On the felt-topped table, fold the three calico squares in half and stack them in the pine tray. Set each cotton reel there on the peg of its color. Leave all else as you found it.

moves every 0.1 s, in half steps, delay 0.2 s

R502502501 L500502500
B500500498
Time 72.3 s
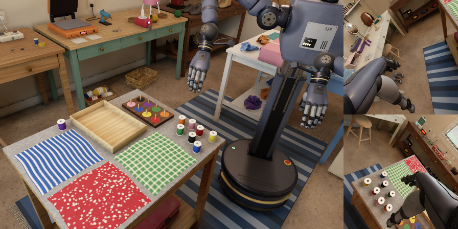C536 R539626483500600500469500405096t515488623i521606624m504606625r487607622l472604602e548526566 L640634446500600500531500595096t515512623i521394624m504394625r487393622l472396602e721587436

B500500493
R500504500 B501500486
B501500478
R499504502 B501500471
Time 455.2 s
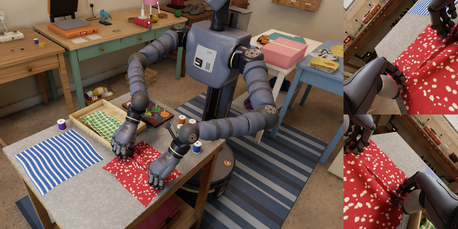C536 R467679424498600498451497413016t515532624i521563626m504563626r487562622l473563610e466627526 L499680394499600500581501558005t515464624i521444625m504444625r488449622l473447610e596630432

R501492502502500499500t500496500i500503500m500503500r500504500l500505500
R501496502502500499500t500496500i500504500m500504500r500504500l500505500
R501500502
R501504502t500498500
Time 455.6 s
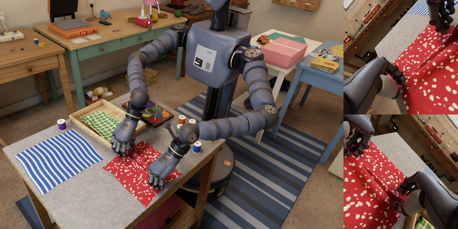C536 R467676425500600500451500413027t515526624i521568625m504568625r487568622l472570610e465626526 L499680394499600500581501558005t515464624i521444625m504444625r488449622l473448610e596630432

R501510502
R500514500499500502500
R500520500
R500522500498500501500
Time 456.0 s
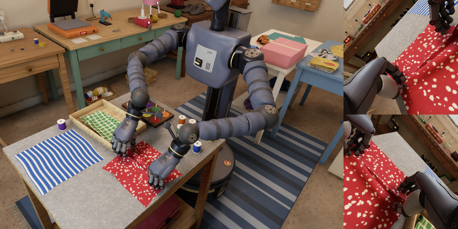C536 R467676425500600500451500413032t515524624i521570625m504570625r487571622l473573610e465626526 L499680394499600500581501558005t515464624i521444625m504444625r488449622l473448610e596630432

R500522500
R500520500
R500518500
R500516500500500500500
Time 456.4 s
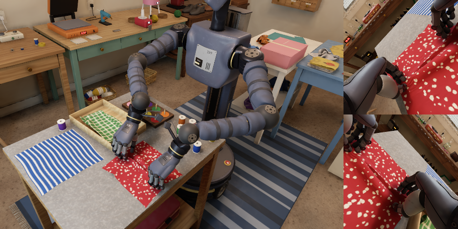C536 R467680425499600499451499413032t515523624i521570625m504571625r487571622l473573610e465628527 L499680394499600500581501558005t515464624i521444625m504444625r488449622l473448610e596630432

hold
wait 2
R498516499498500501500t501500500r500497500l500497500
Rt501505499i500497499m500498499r500494500l500494500 L502512499i500499500m500499500r500498500l499497500
Rt502512498i500494499m500496499 L502512499500500500500t500501500i500498500m500498500r500494500l500495500
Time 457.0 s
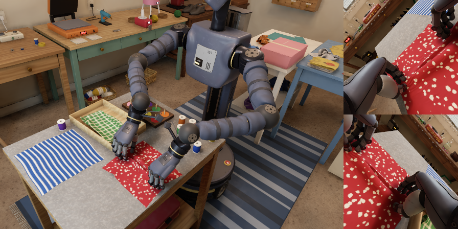C536 R468680425499600499451498413032t514524624i521570625m504571625r487571622l473573610e465628527 L499680394499600499581501558006t515464624i521444626m504444625r488449622l473448610e596630432

R499516498t502519496i500491498m500495499 Li500497500m500497500r500492500l498491500
Rt502522494i499491498m500495499 L502512499500500500500i500498500m500498500l500494500
R497514495498500501500t502518495i499492498m500495499r500498500l500497500 L502512499l500496500
Ri500494499m500496500r500497500l500496500 L504512501499498502500i500499500r500501500l501501500
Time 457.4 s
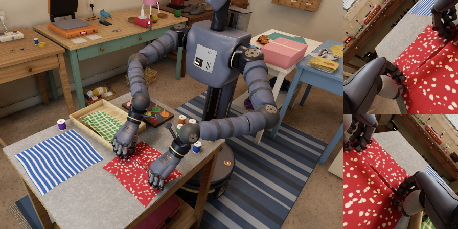C536 R468681425499600498451497413014t516535622i521563624m504566624r487565622l473567610e465629527 L500680394498600499581502558007t515464624i521442625m504442625r488442622l472441610e597630432

R499512502498500501500t501506498i500494499m500496500r500496500 L504512501497498503500t500496500i500502500m500501500r500506500l501505500
R499512502t501507498i500493499m500496500r500496500l500497500 Lt501492498i500505498m500502499
R500512500499500502500i500492498m500496499r500497500l500497500 L502512499498500501500t502486495i499508497m500504498
R498512499499500502500t501509497m500496499r500497500l500497500 L502512499497500503500t502485494i499508497m500504498l500502500
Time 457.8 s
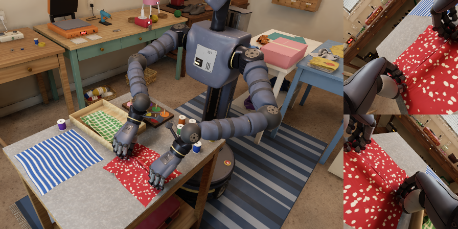C536 R467681425497600495451494413002t516543620i521560624m504562624r487561622l473564610e464629528 L500680394496600497581504559006t515463624i521443625m504441625r488444622l472442610e598630432

R500512500498500501500i499491498l500497500 L502510499499500504500m500504499
R500512500498500501500m501496499r500498500 L502510499499500504500t501485494i500509497m500505499
R500512500498500501500t501509496i499490497r500498500 L504510501497500503500t501485494i500510497
R499514502498500501500t501510496i500490497m500496499l500498500e493492502 L504510501497500503500
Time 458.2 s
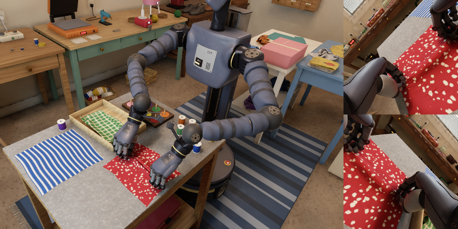C536 R467681425496600493452492413001t516544620i521560624m504559624r487558622l473560610e464630528 L500681394494600496581507558000t516458622i521444624m504443624r488447622l473445610e600631432

R499514502498500501500e493494504 L504510499497500503500t501484493i499511496m501505498r500501500l500501500
R500512500498500501500r500499500 Lr500502500
R500512500498500501500t501510496i500490497 L502512501499498502500
R500512500497500503500m501496499 L502512501499500502500m500506498
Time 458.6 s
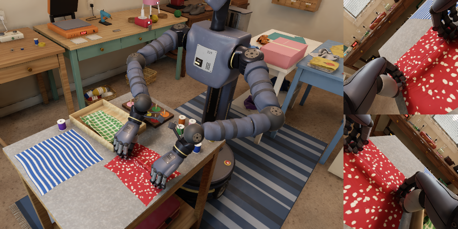C536 R467681425494599490452488413000t516544620i521559624m504558624r487556622l473558610e463629529 L500681394491599493581512558000t516457622i521444625m504443625r488447622l472446610e602632432

Rt501511496r500499500 L502512501499500502500
Rl500499500
Rm500495498r500499500 Lt501484493l500501500
Rt501511495i499489496 L502512499
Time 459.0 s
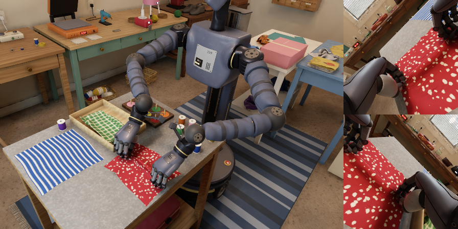C536 R467681425493599488452486414000t516545621i521559625m505559625r487555622l473557610e462630530 L500681395489599492580514558000t516457622i521444625m504444625r488449622l472446610e603632433

Rr500499500
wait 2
R500510500 L502508499
R500506500 L502504499
R501498498 L502496499i499512495
R500490500 L501490498
R500484500t501512495l500499500 L501482498
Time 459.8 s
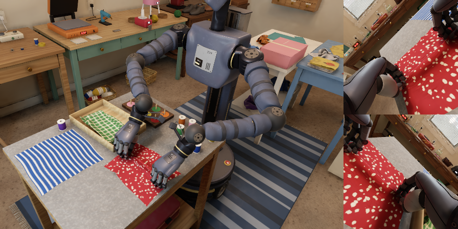C536 R467681425493599488452486414000t516544621i521559625m504558624r487554622l473557610e462630530 L501680395489599493580513558000t516457622i521444625m504444625r488449622l472447610e603632433

R500480500 L500480500
R500480500 L499480502
R500480500 L499482502
R500482500 L500480500
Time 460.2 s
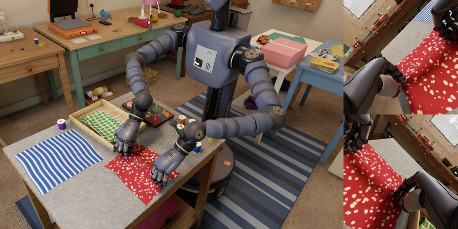C536 R467677424493599488452486413000t516545621i521559625m504558624r487554622l473556610e461628530 L501677394489599493580513558000t516457622i520443625m504445624r488449622l472447610e604631432

R499482502 L500480500
R501482502 L501482502
R501484502 L501484502
R500488500 L500488500
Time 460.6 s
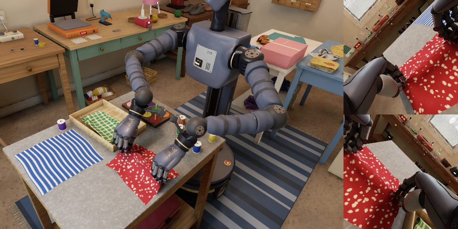C536 R467672425493599488452486413000t516545621i521559625m504558624r487554622l473556610e460626530 L501672395489599493580513558000t516457622i520443625m504445624r488449622l472447610e604629432

R500492500 L500492500
hold
hold
hold
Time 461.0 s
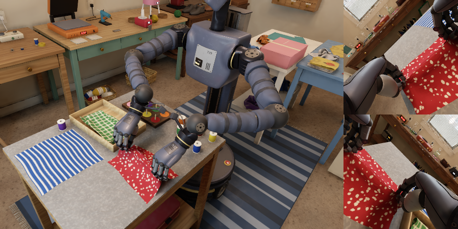C536 R467670425493599488452486413000t516545621i521559625m504558624r487554622l473556610e460625530 L501669395489599493580513558000t516457622i520443625m504445624r488449622l472447610e604628432

hold
R500496500 L500496500
R502490501 L502490501
R502482501 L501482502
R501478502 L501480502e503480497
R501474502498500499500 L501476502
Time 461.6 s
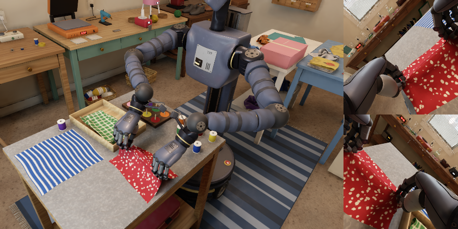C536 R468668425493599488452486413000t516545621i521559625m504558624r487554622l473556610e460624530 L501668395489599493580513558000t516457622i520443625m504445624r488449622l472447610e604627432

R501472504e494476500 L501472504
R503468505e494470500 L502466507498500499500
R504464507 L504462507
R504460509 L504460509
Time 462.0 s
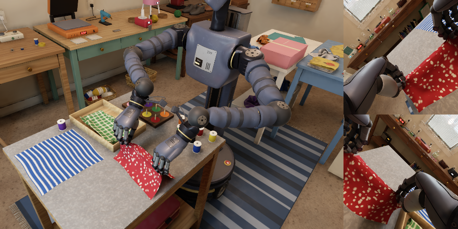C536 R468662425493599487452485414000t516545621i521559625m504558624r487554622l473556610e459621530 L501662395489599493580513558000t516457622i520443625m504445624r488449622l472447610e605624431

R501454511 L503456511
R502450517 L504452518
R502446521500498500500 L504446524500498500500
R503444528 L502442530
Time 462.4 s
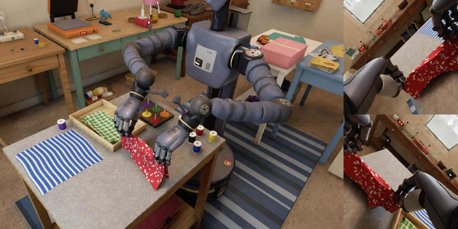C536 R468651428493599487452485414000t516545621i521559625m504558624r487554622l473556610e457615532 L502651398489599492580514558000t516457622i520443625m504446624r488449622l472447610e606620431

R501444534500498500500 L501444535
R500452539e476464529 L502454540500498500500
R497462541500498500500 L501462544
R494474544 L498472547
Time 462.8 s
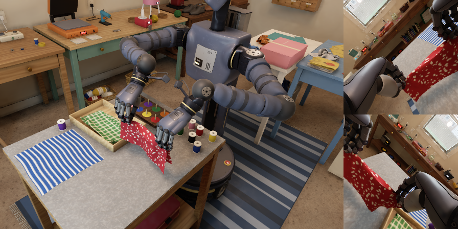C536 R469640434493599487453485413000t516545621i521559625m504558624r487554622l473556610e454611535 L503640404489599492580514559000t516457622i520443625m504446624r488449622l472447610e606617430

R491484547 L493484550500498500500
R486486550501498498500 L488488553
R483488555501496498500 L482488557502498501500
R479490561 L481488563
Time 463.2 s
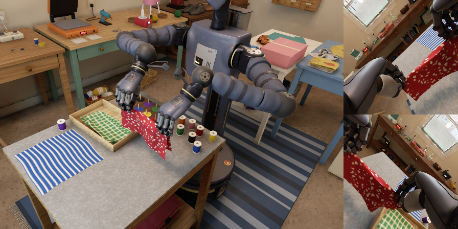C536 R467634445493599487454485412000t516545621i521559625m504558624r487554622l473556610e447607545 L502634416489599491578514560000t516457622i520443625m504446624r488449622l472447610e604614430

R475492562502498501500 L478492565501498498500
R475496562502498501500 L476496564
R475498562e473494561 L476498564500498500500
R476500560500498500500e477492560 L477498562500498500500e457484499
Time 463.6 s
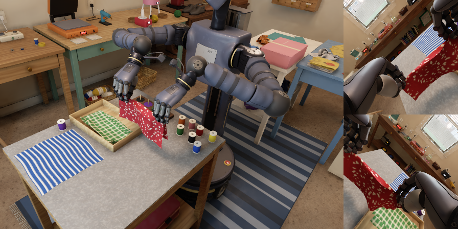C536 R463632456493599487456485412000t516545621i521559625m504558624r487554622l473556610e442608553 L498632428489599491578514561000t516457622i520443625m504446624r488449622l472447610e599613430

R476500558 L477500560500498500500e456482503
R476500558500498500500 L477502560500498500500
R474502557 L476502560
R474504557502498499500 L476502560
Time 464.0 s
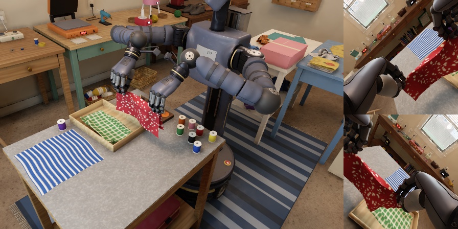C536 R458631469493599486457485411000t516545621i521559625m504558624r487554622l473556610e436608567 L493631441489599491577514563000t516457622i520443625m504446624r488449622l472447610e590611430

R474502557 L476502560500498500500
R472502557500498500500 L474502557
R472504557 L474502557
R472502557 L472502557
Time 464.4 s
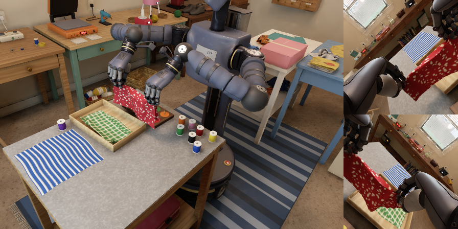C536 R453631482494599487458485411000t516545621i521559625m504558624r487554622l473556610e434609580 L488631454489599491576514564000t516457622i520443625m504446624r488449622l472447610e580610432

R473502555 L472504557e445480520
R470504556e503496565 L472506559
R470508558e507492572 L469508560
R469514560 L469512560
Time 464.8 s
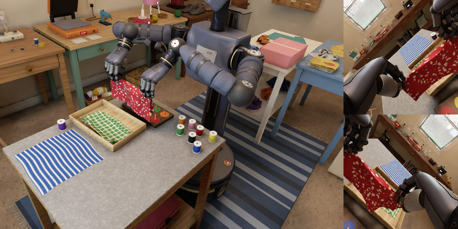C536 R446632495494599486458485410000t516545621i521559625m504558624r487554622l473556610e433611598 L481631468489599491576514564000t516457622i520443625m504446624r488449622l472447610e565607436

R470522558 L470520556
R475522545 L476524543
R483526531 L481528530
R490528514 L490528516
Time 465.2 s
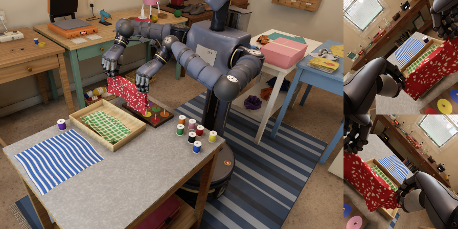C536 R440635506494599486458485410000t516545621i521559625m504558624r487554622l473556610e436611610 L476634479489599491576514564000t516457622i520443625m504446624r488449622l472447610e556607441

R495530505 L496530507
R498532501 L498532501
R498536501 L498534501
R499534502 L499534502
